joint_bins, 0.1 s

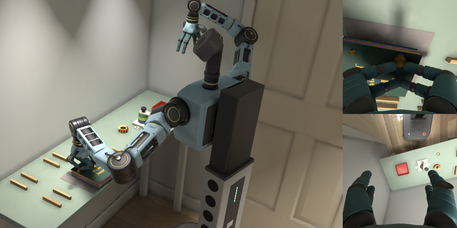R joints 149 49 -114 89 127 -114 -50, 406 -271 415, 0 0 -100, 0 100 0, 112, tips 19 -66 131, 19 66 131, -19 66 131, -19 -66 131. L joints -36 64 34 117 -106 92 34, 339 438 33, 3 -8 -100, 92 38 0, 10, tips 19 13 106, 19 -13 106, -19 -6 107, -19 6 107. Torso joints 644. Base. Camera -856 1266 1104, 58 -66 -48, -72 -69 8

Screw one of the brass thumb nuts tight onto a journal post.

128 128 128 128 128 128 128 255 128 128 128 128 128 128 128 128 128 128 128 128 128 128 128 128 128 128 128 39 128 130 128 128 126 128 128 126 128 128 130 128 128 128 128 128
